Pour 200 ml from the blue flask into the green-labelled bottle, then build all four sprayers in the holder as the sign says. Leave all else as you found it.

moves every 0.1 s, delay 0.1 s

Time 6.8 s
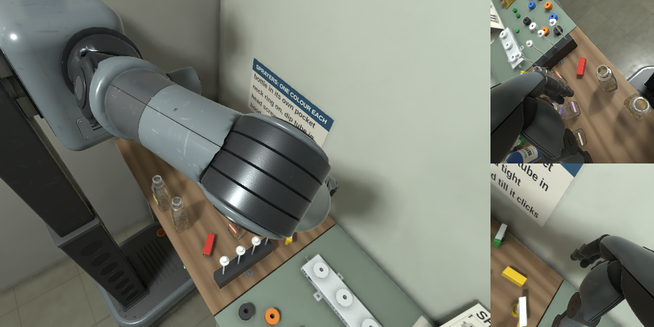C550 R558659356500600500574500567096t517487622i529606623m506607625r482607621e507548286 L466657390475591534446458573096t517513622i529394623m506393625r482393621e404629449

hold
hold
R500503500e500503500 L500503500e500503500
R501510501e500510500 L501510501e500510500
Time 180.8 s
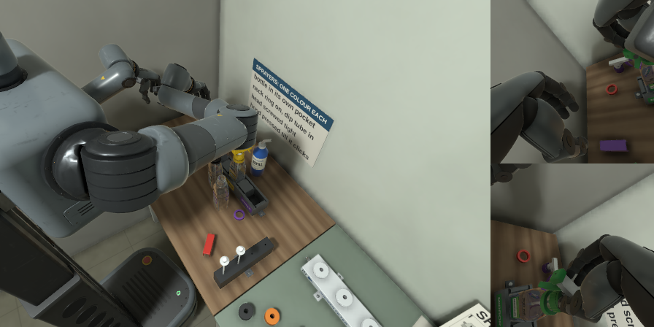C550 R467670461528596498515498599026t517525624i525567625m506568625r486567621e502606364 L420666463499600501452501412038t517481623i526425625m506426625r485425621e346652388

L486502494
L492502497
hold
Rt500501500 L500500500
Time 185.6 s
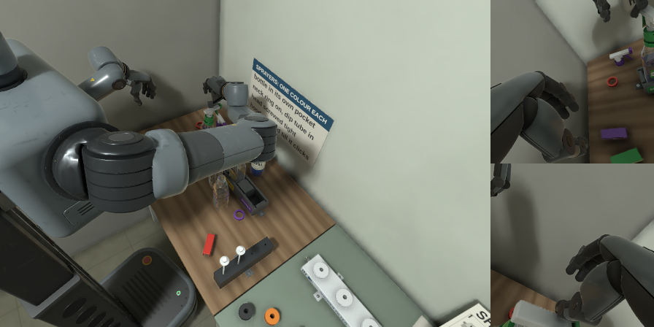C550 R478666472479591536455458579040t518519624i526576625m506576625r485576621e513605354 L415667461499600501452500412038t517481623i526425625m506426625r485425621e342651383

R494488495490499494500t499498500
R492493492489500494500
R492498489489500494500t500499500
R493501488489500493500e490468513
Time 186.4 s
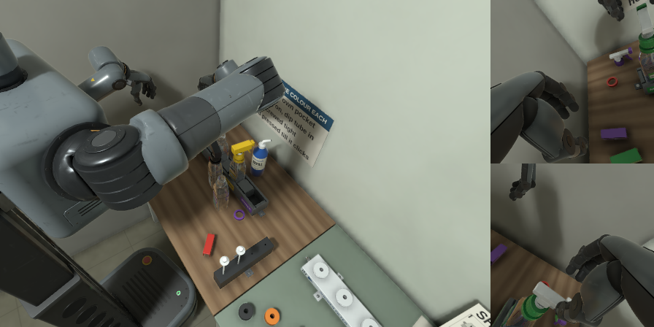C550 R475663462496600508449491586041t517518624i526576625m506575625r485576621e509576364 L415667461499600501452500412038t517481623i526425625m506426625r485425621e342651383

R497501495495500497500t500502500i500499500m500499500r500496500
Rt501509498i500495499m500498499
Rt500501500i500499500m500499500
Rt501508498i500495499m500497499
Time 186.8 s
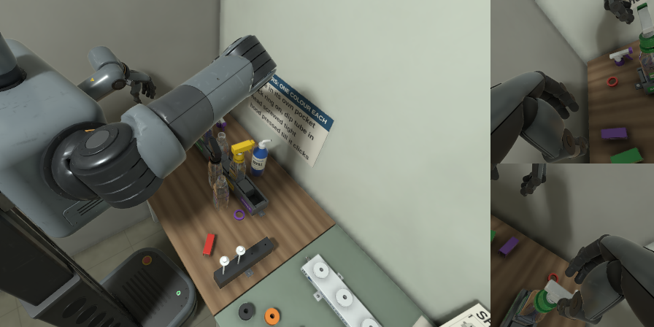C550 R473664460501600500449500586031t517524623i526571624m506571624r485571621e504570367 L414667461499600501452500412038t517481623i526425625m506426625r485425621e342651383

Rt500497501i500501501m500501501
Rm500500501e497497502
Rt499496501e494492503
Re493490503
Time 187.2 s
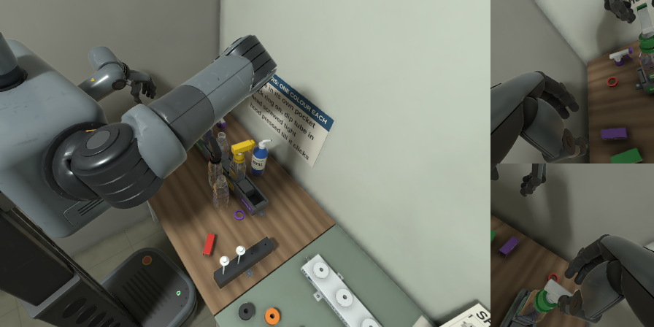C550 R473664460500600500449500586028t517525623i526570625m506571625r485570621e504570368 L415667461499600501452500412038t517481623i526425625m506426625r485425621e342651383

Re493491503
Re492491503
Re492491503
hold
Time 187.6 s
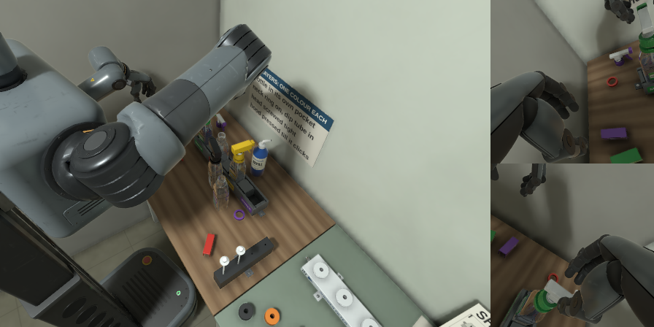C550 R473664460500600500449500586030t517524623i526570625m506570625r485570621e501566369 L415667461499600501452500412038t517481623i526425625m506426625r485425621e342651383

hold
R500500499
hold
hold
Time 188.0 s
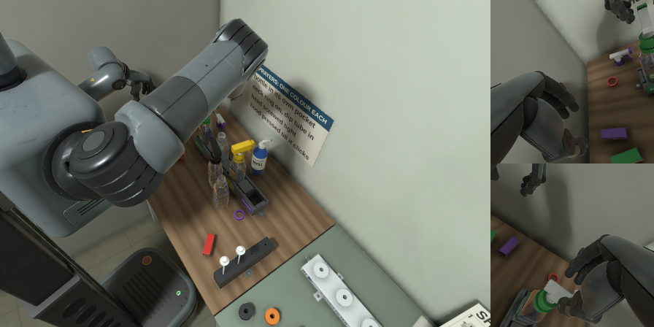C550 R473664460500600500449500586030t517524623i526570625m506570625r485570621e499565370 L414667461499600501452500412038t517481623i526425625m506426625r485425621e342651383

R499504500
R499509500500499501500
R499513499
R500514499501499500500t500503500i500497499m500497499r500498500
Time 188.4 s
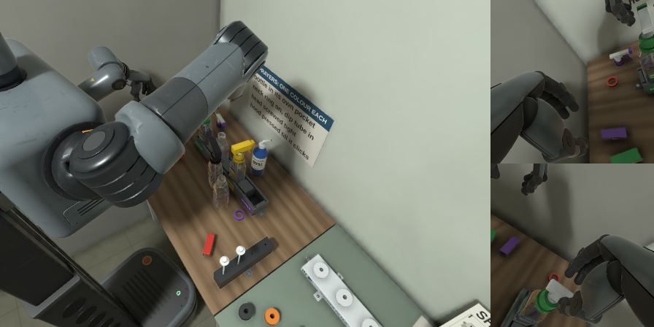C550 R473666460500600500449500586030t517524623i526570625m506570625r485570621e500566370 L414667461499600501452500412038t517481623i526425625m506426625r485425621e342651383

R500512500t501506499i500495499r500497500
R500509500t500502500i500497500r500499500
Rt500506499i500497500m500498500r500499500
R500501500t501513497i499493498m500496499
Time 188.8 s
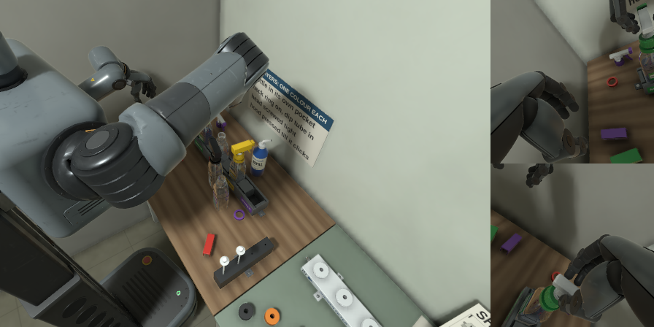C550 R473671460500600500448500585022t517528623i525566624m506567624r486568621e501571370 L415667461499600501452500412038t517481623i526425625m506426625r485425621e342651383

Rt500498500i500501500m500500501
Rt500495501i500502500m500496500r500496500
hold
Rm500495500r500496500
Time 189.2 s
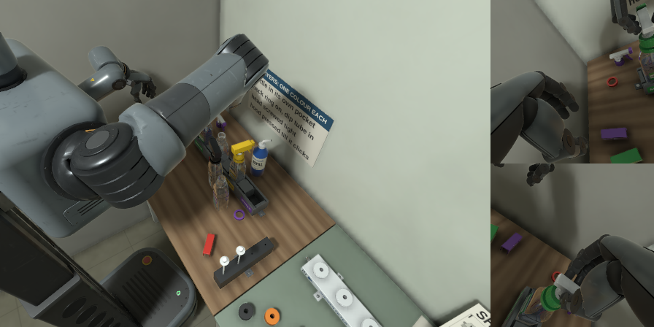C550 R473671460500600501448499585020t517529623i525566624m506565625r486567621e501571370 L415667461499600501452500412038t517481623i526425625m506426625r485425621e342651383

Ri500501500m500495500r500496500
Rm500495500r500496500
Ri500502500m500495500r500496500
Rt500507499i500497500m500499499
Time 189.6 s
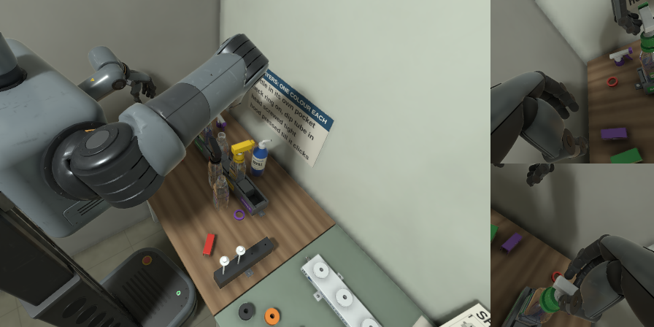C550 R473671460500600501448499585019t517527623i525567624m506559625r486561621e501571370 L414667461499600501452500412038t517481623i526425625m506426625r485425621e342651383

Rt502522493i499489497m500496497
Rt504534486i499482494m500492495
Rt504532486i499483494m500487494
Rt503531486i499483494m500485494r500495498
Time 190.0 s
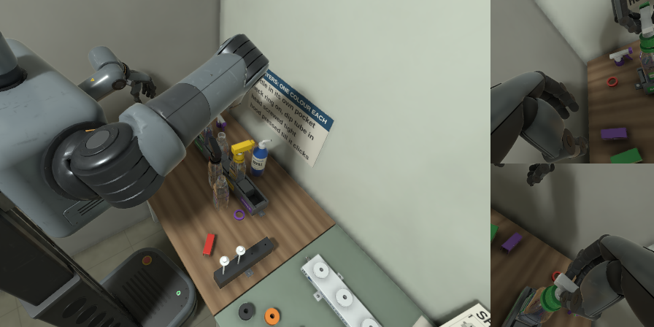C550 R473671460500600501448499585012t518533622i525563623m506560625r486559621e501571370 L415667461499600501452500412038t517481623i526425625m506426625r485425621e342651383

Ri499482494m500484493
hold
Rt503532485m500485493
hold
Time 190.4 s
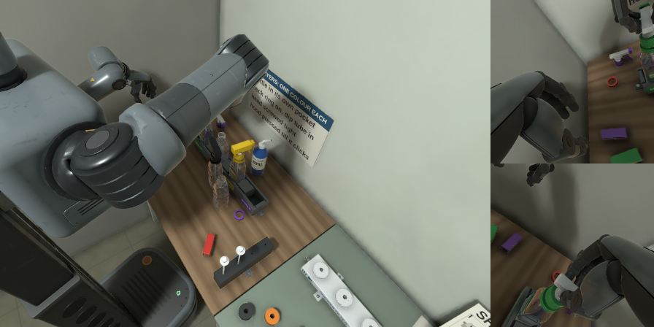C550 R473671460500600501448499585011t517533623i525562624m506559625r486558620e501571370 L415667461499600501452500412038t517481623i526425625m506426625r485425621e342651383

R500500500500504500500
R500500500500512500500
R500499499500518500500
R500499499500520500500
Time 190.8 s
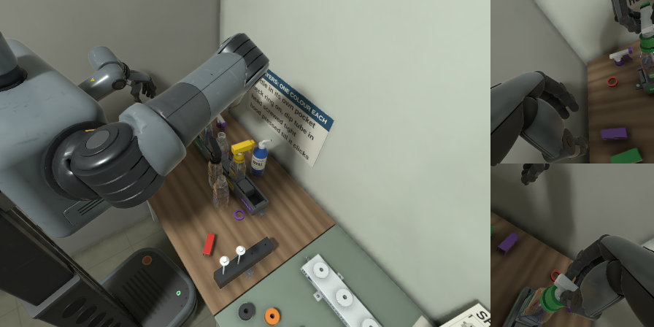C550 R473671460499600501455499589011t517533623i525562624m506559625r486558620e501570370 L415667461499600501452500412038t517481623i526425625m506426625r485425621e342651383

R500500500500520500500
R499500500500520499500
R499499500500520499500
R500499499500521500500
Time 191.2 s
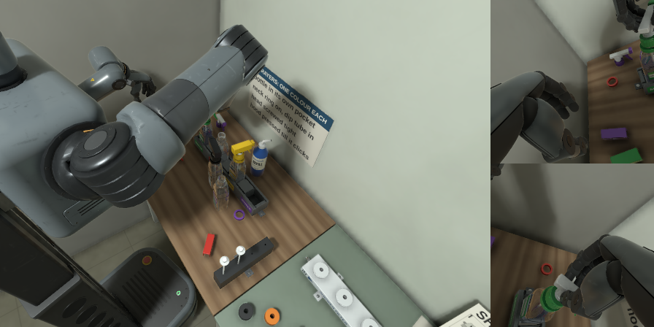C550 R473671460500600501483499599011t517533623i525561624m506560625r486559620e499567370 L415667461499600501452500412038t517481623i526425625m506426625r485425621e342651383

R500499500500520500500
R500500500500520500500t506533485i499486494e493499504
R500500499500521500500e500505501
R500499499499521500500e504510500
